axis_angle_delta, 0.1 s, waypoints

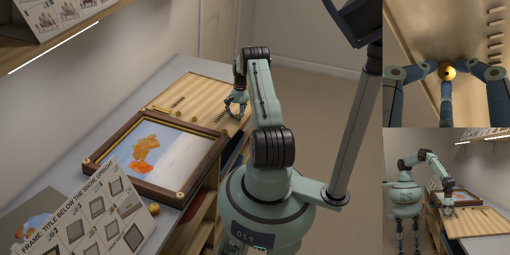R -603 -295 20, 0 0 -100, -76 -65 0, 31, tips 0 -24 146, 20 12 146, -21 12 147. Base. Camera 953 181 1110, -74 -34 -59, -43 90 1

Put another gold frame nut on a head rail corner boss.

position: 0.0 0.0 0.0; rotation: -0.12 -0.09 -0.99 0.9; gripper: 2.9; thumb: 0.0 0.2 0.0; index: -0.1 -0.1 0.0; middle: 0.2 -0.1 0.0
base: 0.1 0.0 0.0
